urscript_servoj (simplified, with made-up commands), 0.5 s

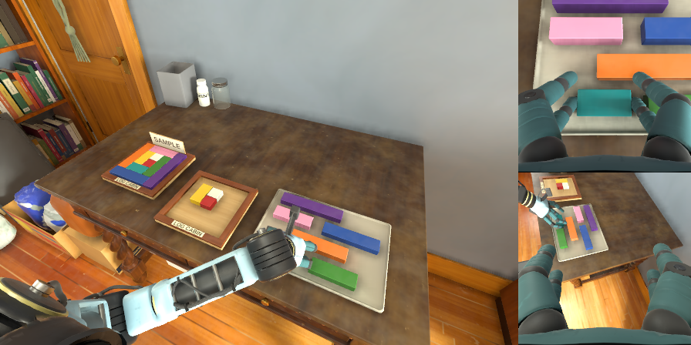R joints 59 60 -24 87 -70 89 -142, 535 -284 344, 32 73 -60, 94 -30 14, 112, tips 19 -66 131, 19 66 131, -19 66 131, -19 -66 131. L joints 9 24 -40 124 -3 -87 136, 464 113 33, 62 1 -78, 1 -100 0, 64, tips 19 41 131, 19 -40 131, -19 -43 131, -19 42 131. Torso joints 655. Base. Camera 128 35 582, 66 32 -67, 44 -90 0
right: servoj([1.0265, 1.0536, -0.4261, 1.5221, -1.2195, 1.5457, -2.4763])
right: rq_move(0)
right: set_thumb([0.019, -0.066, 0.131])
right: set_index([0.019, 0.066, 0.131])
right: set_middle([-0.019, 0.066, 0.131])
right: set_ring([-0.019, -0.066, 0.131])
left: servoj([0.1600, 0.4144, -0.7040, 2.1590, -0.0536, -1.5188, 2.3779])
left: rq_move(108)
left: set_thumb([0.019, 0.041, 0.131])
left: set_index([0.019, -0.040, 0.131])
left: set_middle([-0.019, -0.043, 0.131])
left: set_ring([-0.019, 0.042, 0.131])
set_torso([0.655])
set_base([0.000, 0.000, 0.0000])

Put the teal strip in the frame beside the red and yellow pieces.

right: servoj([1.0269, 1.0537, -0.4261, 1.5231, -1.2196, 1.5457, -2.4753])
left: servoj([0.2177, 0.4568, -0.6033, 2.2998, 0.0737, -1.6755, 2.3209])
left: rq_move(107)
left: set_thumb([0.019, 0.040, 0.131])
left: set_index([0.019, -0.041, 0.131])
left: set_middle([-0.019, -0.041, 0.130])
left: set_ring([-0.019, 0.040, 0.130])
set_base([0.000, 0.000, -0.0001])
